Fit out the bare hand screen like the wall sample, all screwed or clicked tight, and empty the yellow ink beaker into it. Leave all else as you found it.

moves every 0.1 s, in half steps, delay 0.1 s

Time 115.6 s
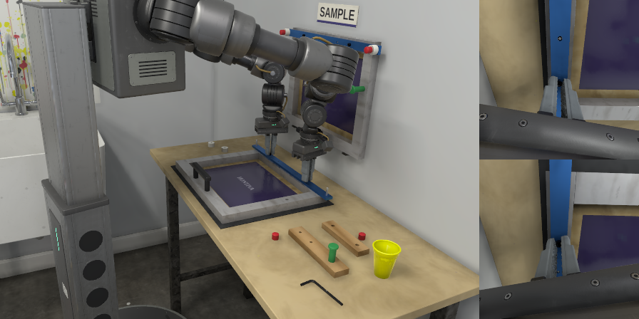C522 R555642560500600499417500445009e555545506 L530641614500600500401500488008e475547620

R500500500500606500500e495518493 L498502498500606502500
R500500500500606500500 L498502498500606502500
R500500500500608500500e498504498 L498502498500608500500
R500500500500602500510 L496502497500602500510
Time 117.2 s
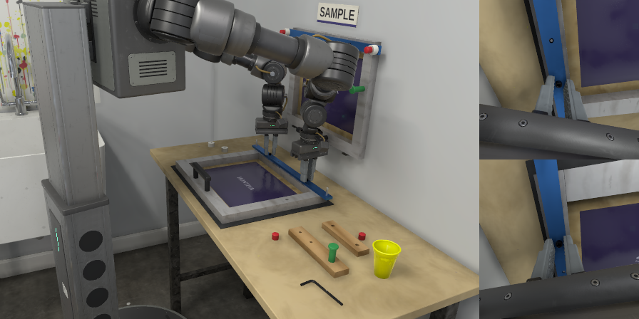C522 R555642559500600499419500441016e555543507 L529642614500600500401500484016e475547620

R500500500500392500500 L498500500500392500500
R500498500500392500500e504470515 L500500500500392500500
R500498500500392500500 L500500500500392500500
R500498502500392500500 L500498500500394500500
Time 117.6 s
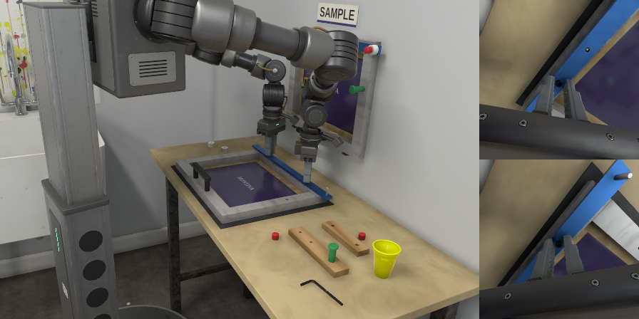C522 R555642559500600499486499401016e556538510 L529642614500600500443500418016e474550619

R500500500500392500500 L498498500500392500500
R498500500500394500500 L498500500500392500500
R500500500502392500500e501486506 L500500500500392498500e497506506
R498500500500400500500 L500500500500402498500
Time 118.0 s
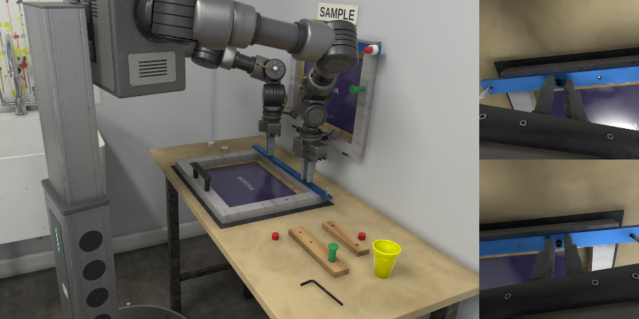C522 R555642560501600500562499421016e556533513 L529642614500600500520500402016e473552619

R500498498500436500500 L500500500500438500500
L500500500500476500500
R500500500
R500500500500500500484 L500500500500500500484
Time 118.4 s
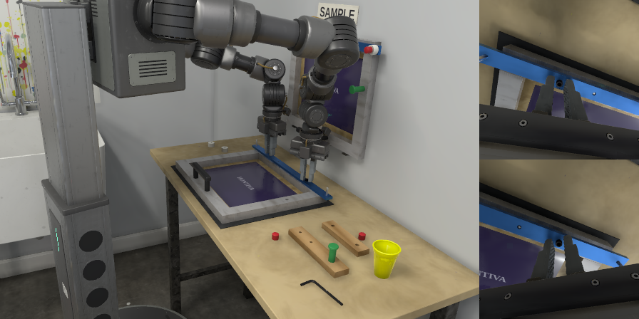C522 R555642559500600500587500450016e556531514 L529641614500600500555500417016e473553619

R500500500
hold
hold
hold
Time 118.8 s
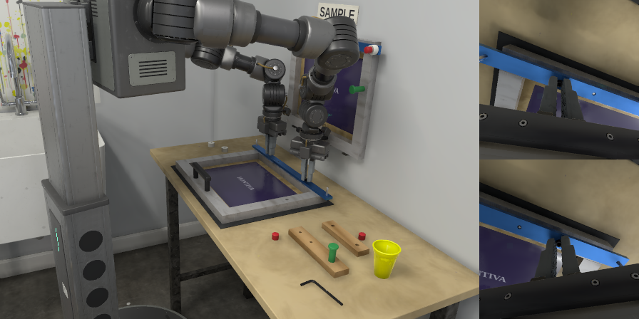C522 R555642560500600500587500451009e556531514 L529642614500600500555500416008e473553619

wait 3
R500500500500544500500 L498500500500544500500
R500500500500590500500 L498500500500590500500
R500500500500608500500 L498500500500608500500
R500500500500606500500 L498500500500606502500
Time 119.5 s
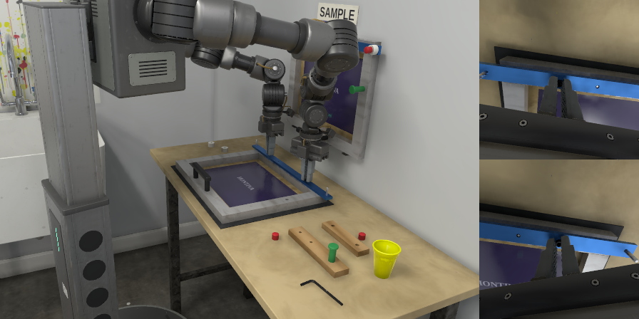C522 R555642560500600500566500425009e556533512 L529642614500600500525500403008e473552620

R500500500500606500500 L498500500500606502500
R500500500500608500500 L498500500502608500500
R500500500500608500500 L498500500502608500500
R500500500500608500500 L498500500500608500500
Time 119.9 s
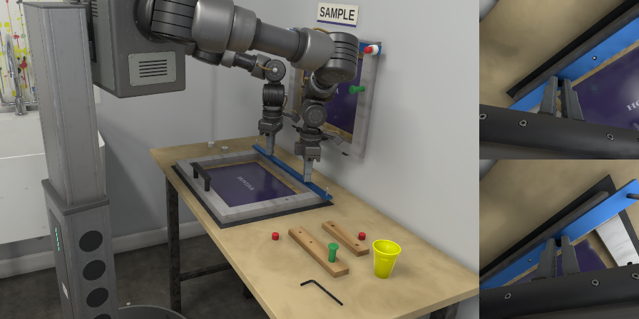C522 R555642560500600500493500400009e556539509 L529642614500600500448500415008e474550620

R500500500500608500500e497516493 L498500498500606500500
R500500500500608500500 L498500498500608500500
R500500500500608500500 L498500498502610502500
R500500500500608500500 L498500498502610502500
